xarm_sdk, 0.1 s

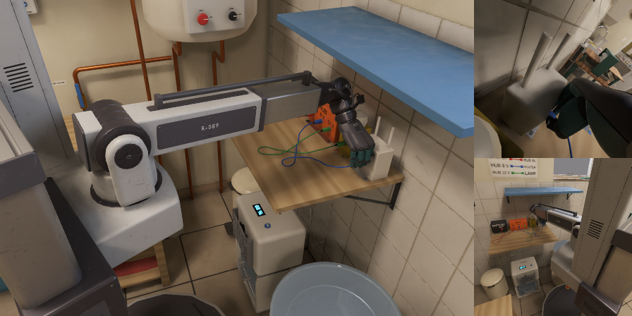R 707 -199 51, 11 -3 -99, -22 -98 1, 10, tips 11 35 121, 20 61 122, 3 60 124, -12 56 120, -28 57 108. Base. Camera -158 -670 722, 51 64 -58, 77 -63 -2
arm.set_servo_cartesian([706.6, -199.3, 50.8, 179.6, -6.5, -12.5])
arm.set_gripper_position(95)
arm.move_thumb(11.1, 35.4, 121.1)
arm.move_index(19.6, 61.4, 122.4)
arm.move_middle(3.2, 60.1, 123.8)
arm.move_ring(-12.3, 55.5, 119.7)
arm.move_little(-28.1, 57.2, 107.6)
base.move(0.0, 0.0, 0.0)

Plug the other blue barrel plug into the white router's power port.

arm.set_servo_cartesian([706.9, -199.5, 50.1, 179.6, -6.4, -12.4])
arm.set_gripper_position(98)
arm.move_thumb(10.9, 36.1, 120.7)
arm.move_index(20.1, 61.9, 122.3)
arm.move_middle(3.2, 61.1, 123.9)
arm.move_ring(-12.4, 57.4, 119.7)
arm.move_little(-28.1, 59.1, 107.6)
base.move(-0.1, -0.1, 0.0)
